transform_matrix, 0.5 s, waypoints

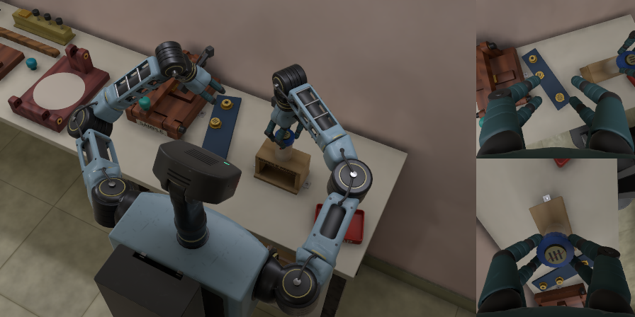R 527 -2 189, 0 0 -100, -95 32 0, 35, tips 19 -26 130, 19 26 131, -19 27 131, -19 -28 131. L 510 224 282, 49 -17 -86, -32 -95 0, 44, tips 19 30 131, 19 -30 131, -19 -30 131, -19 30 131. Base. Camera -400 -366 1399, 53 29 -80, 47 -88 -1
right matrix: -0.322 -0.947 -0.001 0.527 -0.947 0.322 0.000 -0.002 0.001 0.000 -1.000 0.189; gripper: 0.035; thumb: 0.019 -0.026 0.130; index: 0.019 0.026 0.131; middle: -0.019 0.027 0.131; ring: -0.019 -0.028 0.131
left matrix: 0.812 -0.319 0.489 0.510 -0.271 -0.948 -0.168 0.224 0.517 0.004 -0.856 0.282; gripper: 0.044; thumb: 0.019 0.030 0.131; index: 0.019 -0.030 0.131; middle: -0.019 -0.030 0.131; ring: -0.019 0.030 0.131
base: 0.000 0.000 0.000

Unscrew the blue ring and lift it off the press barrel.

right matrix: 0.842 -0.539 0.002 0.526 -0.539 -0.842 -0.002 -0.001 0.003 0.001 -1.000 0.190; gripper: 0.021; thumb: 0.018 -0.008 0.125; index: 0.019 -0.001 0.121; middle: -0.019 -0.001 0.120; ring: -0.019 0.001 0.120
left matrix: 0.812 -0.318 0.490 0.510 -0.270 -0.948 -0.168 0.225 0.518 0.004 -0.856 0.282; thumb: 0.019 0.031 0.131
